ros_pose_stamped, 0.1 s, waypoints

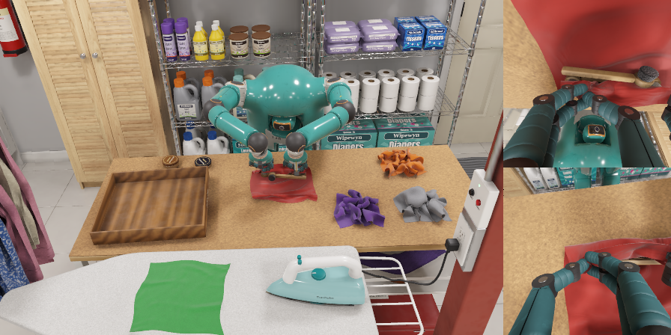R 516 -102 64, -54 2 -84, 4 100 0, 0, tips 0 -6 143, 12 5 144, -12 6 145. L 516 30 58, -53 2 -85, -3 -100 0, 0, tips 0 2 141, 12 -8 145, -12 -2 143. Base. Camera 1967 -32 1102, -81 -6 -58, -4 100 -5
right_pose: {position: {x: 0.5162, y: -0.1024, z: 0.0642}, orientation: {x: -0.019, y: -0.959, z: -0.006, w: 0.281}}
right_gripper: {position: 0.0000}
right_thumb: {thumb_x: 0.0000, thumb_y: -0.0056, thumb_z: 0.1426}
right_index: {index_x: 0.0115, index_y: 0.0048, index_z: 0.1445}
right_middle: {middle_x: -0.0115, middle_y: 0.0056, middle_z: 0.1447}
left_pose: {position: {x: 0.5161, y: 0.0302, z: 0.0580}, orientation: {x: -0.962, y: 0.016, z: 0.274, w: 0.007}}
left_gripper: {position: 0.0000}
left_thumb: {thumb_x: 0.0000, thumb_y: 0.0020, thumb_z: 0.1414}
left_index: {index_x: 0.0115, index_y: -0.0076, index_z: 0.1455}
left_middle: {middle_x: -0.0115, middle_y: -0.0021, middle_z: 0.1435}
base: {forward: 0.0000, left: 0.0000, turn_left: 0.000}

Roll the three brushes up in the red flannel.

right_pose: {position: {x: 0.5281, y: -0.1043, z: 0.0646}, orientation: {x: -0.019, y: -0.963, z: -0.006, w: 0.269}}
right_thumb: {thumb_x: 0.0000, thumb_y: 0.0097, thumb_z: 0.1342}
right_index: {index_x: 0.0115, index_y: -0.0078, index_z: 0.1384}
right_middle: {middle_x: -0.0115, middle_y: -0.0066, middle_z: 0.1391}
left_pose: {position: {x: 0.5284, y: 0.0319, z: 0.0586}, orientation: {x: -0.965, y: 0.014, z: 0.262, w: 0.009}}
left_thumb: {thumb_x: 0.0000, thumb_y: -0.0115, thumb_z: 0.1335}
left_index: {index_x: 0.0115, index_y: 0.0078, index_z: 0.1380}
left_middle: {middle_x: -0.0115, middle_y: 0.0074, middle_z: 0.1391}
base: {forward: 0.0000, left: -0.0001, turn_left: 0.000}
